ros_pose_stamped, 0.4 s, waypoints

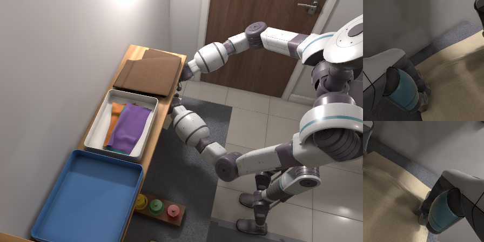R 761 -299 19, 1 4 -100, 100 -4 1, 0, tips 20 47 151, 28 58 153, 6 55 151. L 772 -110 20, 2 -3 -100, -100 4 -2, 0, tips 20 -47 151, 30 -57 153, 6 -54 151. Base. Camera 420 898 1522, 10 -57 -82, -97 -23 4
right_pose: {position: {x: 0.7613, y: -0.2992, z: 0.0194}, orientation: {x: -0.721, y: -0.693, z: -0.017, w: 0.009}}
right_gripper: {position: 0.0000}
right_thumb: {thumb_x: 0.0197, thumb_y: 0.0468, thumb_z: 0.1514}
right_index: {index_x: 0.0283, index_y: 0.0579, index_z: 0.1532}
right_middle: {middle_x: 0.0060, middle_y: 0.0554, middle_z: 0.1515}
left_pose: {position: {x: 0.7715, y: -0.1102, z: 0.0205}, orientation: {x: 0.692, y: -0.722, z: 0.019, w: 0.006}}
left_gripper: {position: 0.0000}
left_thumb: {thumb_x: 0.0200, thumb_y: -0.0471, thumb_z: 0.1513}
left_index: {index_x: 0.0302, index_y: -0.0573, index_z: 0.1532}
left_middle: {middle_x: 0.0057, middle_y: -0.0545, middle_z: 0.1512}
base: {forward: 0.0000, left: 0.0000, turn_left: 0.000}

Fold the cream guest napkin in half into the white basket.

right_pose: {position: {x: 0.7605, y: -0.2993, z: 0.0175}, orientation: {x: -0.721, y: -0.693, z: -0.017, w: 0.009}}
right_thumb: {thumb_x: 0.0242, thumb_y: 0.0721, thumb_z: 0.1421}
right_index: {index_x: 0.0288, index_y: 0.0403, index_z: 0.1451}
right_middle: {middle_x: 0.0063, middle_y: 0.0517, middle_z: 0.1490}
left_pose: {position: {x: 0.7711, y: -0.1103, z: 0.0190}, orientation: {x: 0.692, y: -0.722, z: 0.019, w: 0.006}}
left_thumb: {thumb_x: 0.0245, thumb_y: -0.0712, thumb_z: 0.1414}
left_index: {index_x: 0.0285, index_y: -0.0407, index_z: 0.1453}
left_middle: {middle_x: 0.0063, middle_y: -0.0508, middle_z: 0.1493}
base: {forward: 0.0000, left: -0.0001, turn_left: 0.000}
